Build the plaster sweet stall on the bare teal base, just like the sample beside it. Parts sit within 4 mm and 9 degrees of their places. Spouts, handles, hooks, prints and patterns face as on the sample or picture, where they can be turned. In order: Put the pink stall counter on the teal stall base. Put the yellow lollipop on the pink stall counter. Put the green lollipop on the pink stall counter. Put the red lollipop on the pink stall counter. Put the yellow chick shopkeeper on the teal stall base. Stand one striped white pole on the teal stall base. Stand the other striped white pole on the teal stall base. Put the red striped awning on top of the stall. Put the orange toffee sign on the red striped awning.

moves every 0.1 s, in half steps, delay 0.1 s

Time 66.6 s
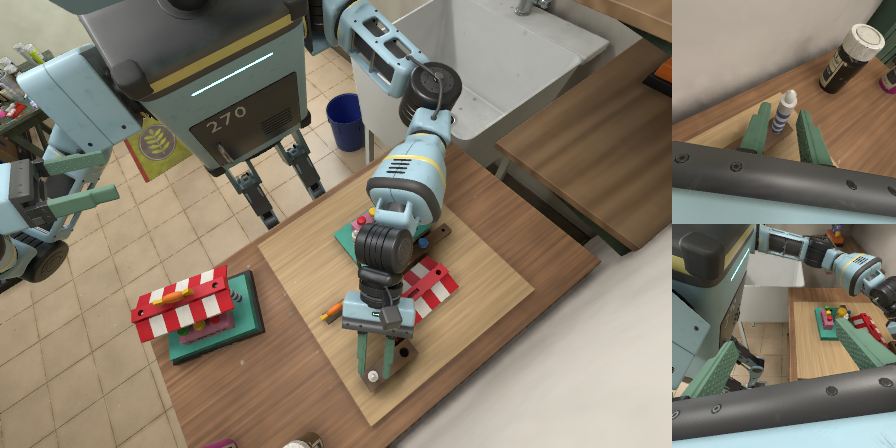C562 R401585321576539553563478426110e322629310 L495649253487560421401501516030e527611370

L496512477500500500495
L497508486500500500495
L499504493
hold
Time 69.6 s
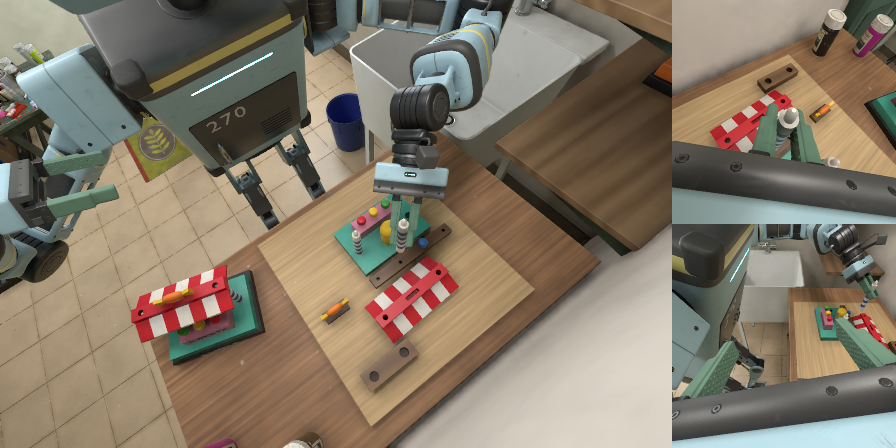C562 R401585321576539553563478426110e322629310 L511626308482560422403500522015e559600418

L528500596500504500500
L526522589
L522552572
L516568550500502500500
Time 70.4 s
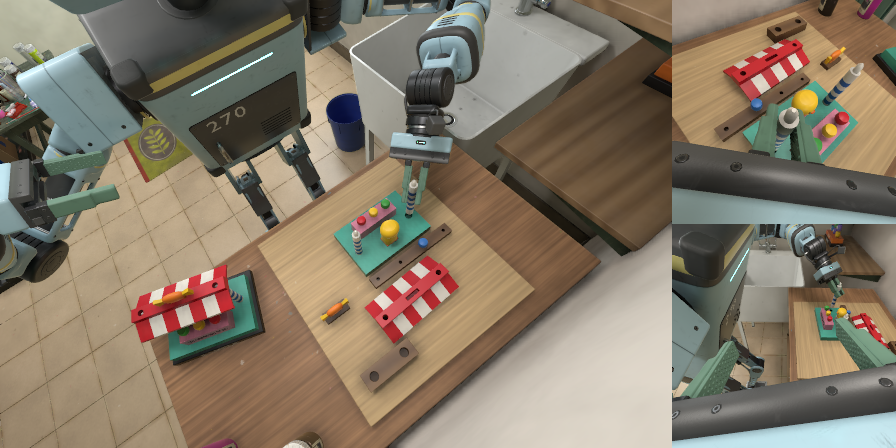C562 R401585321576539553563478426110e322629310 L518644332480559422403500525015e560605445

L500514500
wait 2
L500500500
hold
L500502500
L500506500
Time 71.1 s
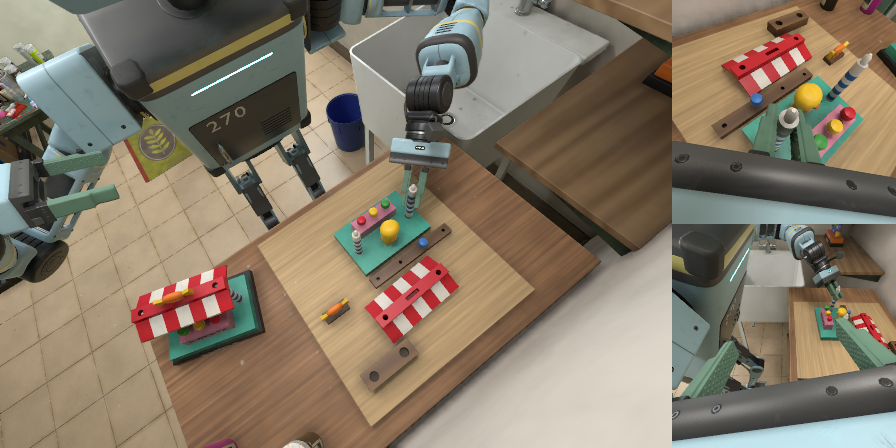C562 R401585321576539553563478426110e322629310 L518646332480560422403500525015e560606445

L500508500
L500508500
L500510500
L500512500e502498496
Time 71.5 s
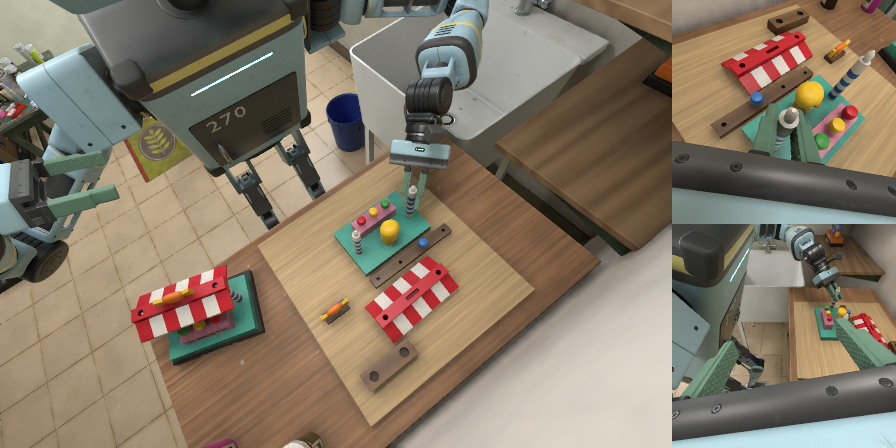C562 R401585321576539553563478426110e322629310 L518647332480559422403500525015e559606445

L501514498
L500512500
L500510500
L500508500
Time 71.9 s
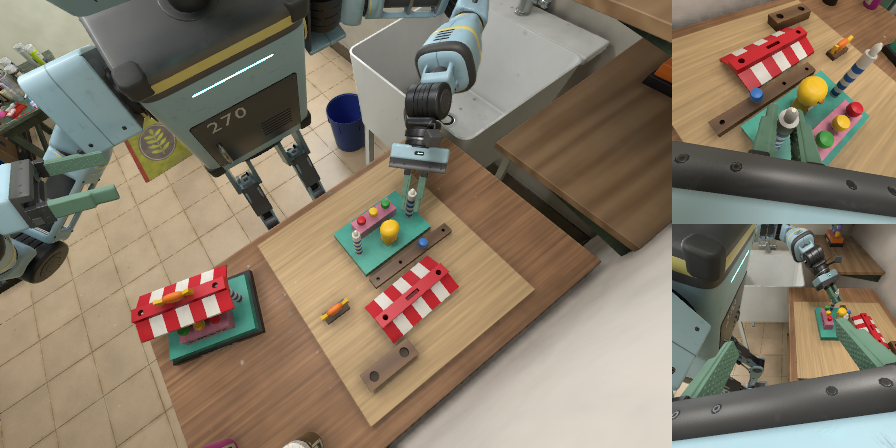C562 R401585321576539553563478426110e321629310 L518650332480560422403500525015e560607445

hold
hold
L500502500500500500519
hold
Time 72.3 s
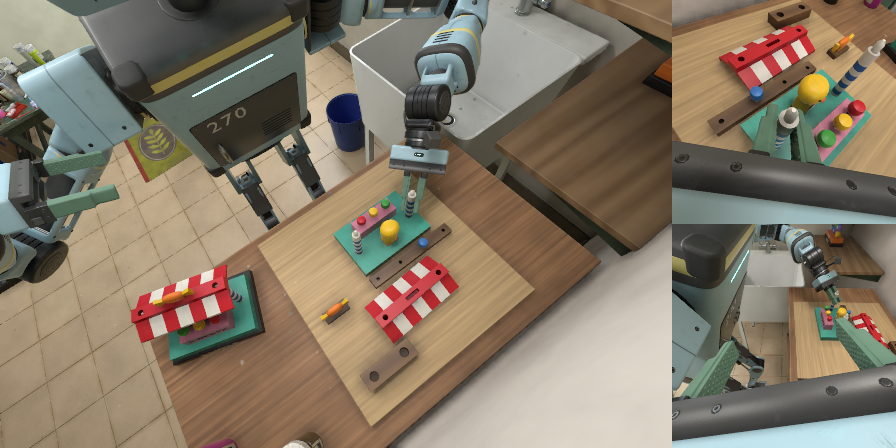C562 R401585321576539553563478426110e322629310 L518651332480559422403500525016e560607445

hold
hold
hold
hold
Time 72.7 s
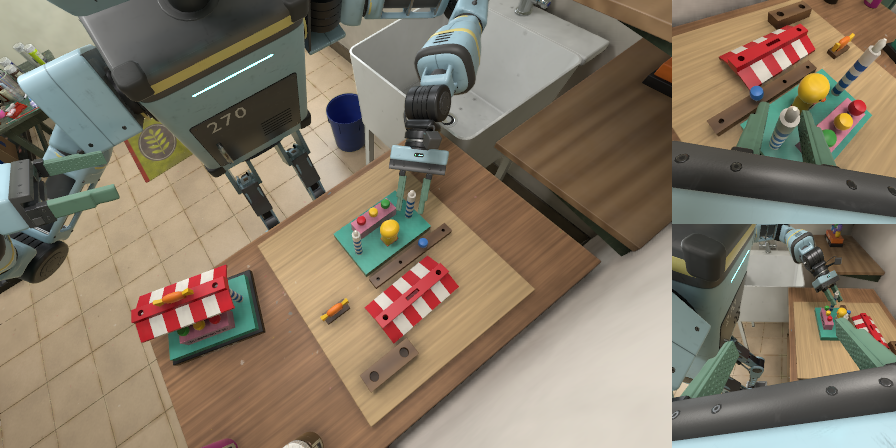C562 R401585321576539553563478426110e322629310 L518651332480559422403500525034e560607444

L501494507
L505488515
L506480526
L508472533
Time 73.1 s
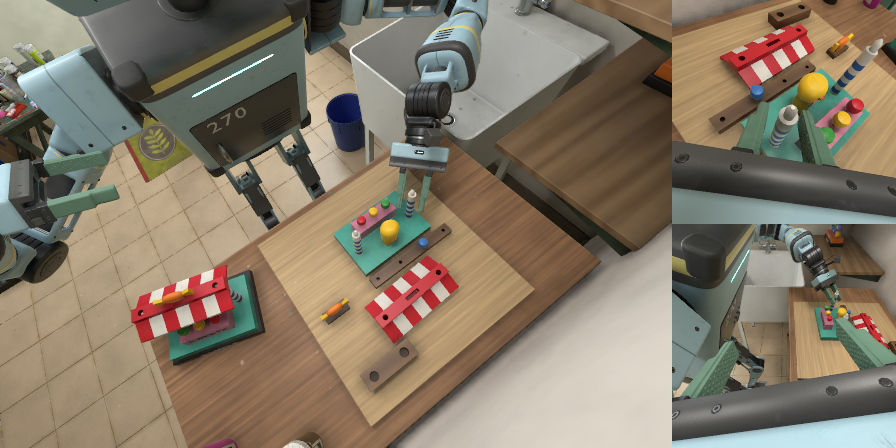C562 R401585321576539553563478426110e322629310 L518649334480559422403500525034e559605448

L507464525
L503456510
L502446490502506501500
L502438475502512501500
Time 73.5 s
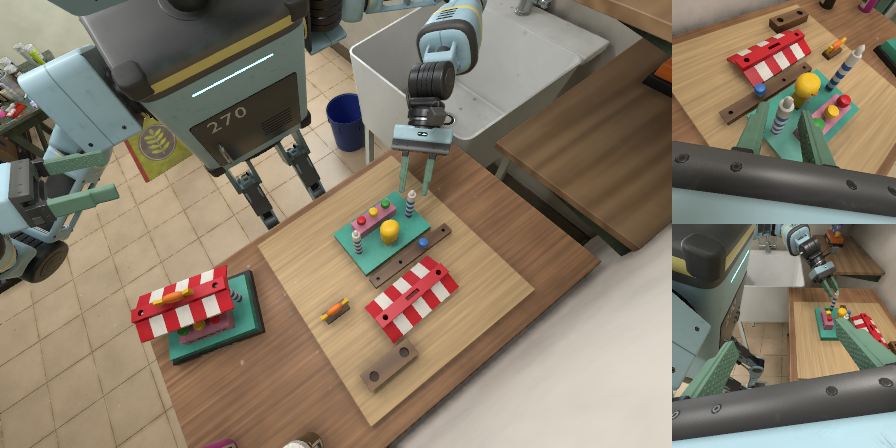C562 R401585321576539553563478426110e322629310 L520641338479560422403500526034e559601452

L502448453503520499500
L502466436503528499500e510488428
L503486424503532499500
L505500420503534499515
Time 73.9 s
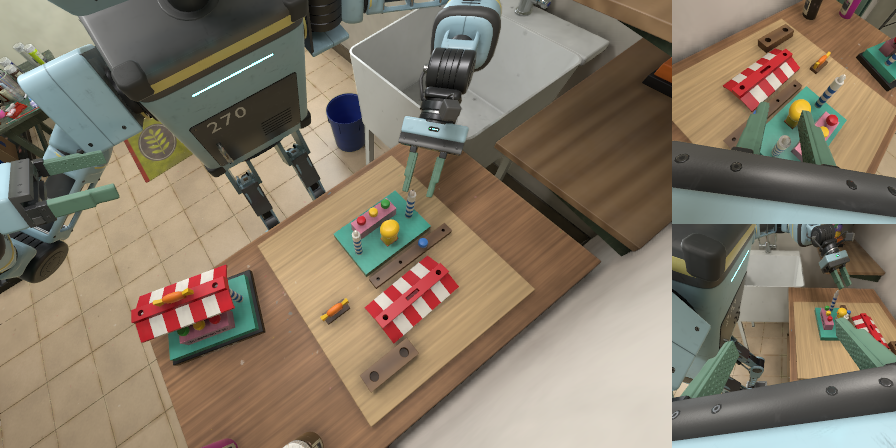C562 R401585321576539553563478426110e322629310 L520631327467561428409500542034e561599437

L504510422503536497500
L505512424503536497500
L503520424503534499500
L502532421501532498500
